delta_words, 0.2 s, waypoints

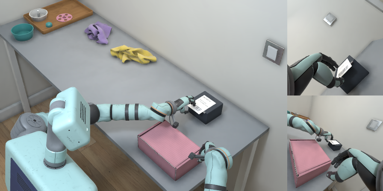R 213 1146 941, -30 92 25, 37 -13 92, 22, tips 13 22 104, 18 56 106, 3 56 105. L 207 1211 1275, 47 79 40, -61 61 -51, 31, tips 13 -18 104, 18 -61 106, 3 -61 105. Base. Camera 2070, 0 67 75, 100 0 0

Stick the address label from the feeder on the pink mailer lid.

R right 0 tipaway 0 open 1t500500500i500500500m500499500 L right 10 down 17 away 8 tipaway 0 close 1t500500500i500500500m500501500 B500499500
